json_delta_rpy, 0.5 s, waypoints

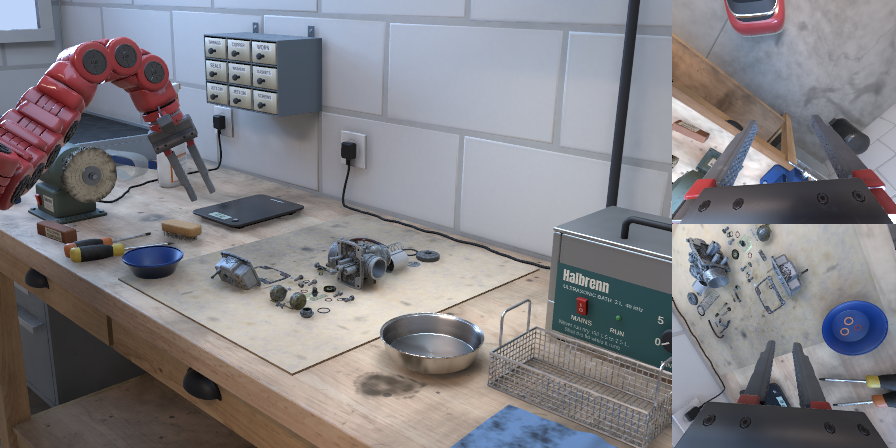R 577 -516 155, 10 -37 -92, -17 91 -39, 25. L 655 169 217, 0 0 -100, 0 100 0, 80. Camera -819 -814 526, 95 3 -30, 3 -100 0

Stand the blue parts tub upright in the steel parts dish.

{"right": {"position": {"x": -11.5, "y": 130.1, "z": -36.6}, "rotation": {"roll": -6.7, "pitch": 0.3, "yaw": 3.1}}, "left": {"position": {"x": -0.3, "y": -0.2, "z": -0.3}, "rotation": {"roll": -0.1, "pitch": -0.1, "yaw": 0.0}}}
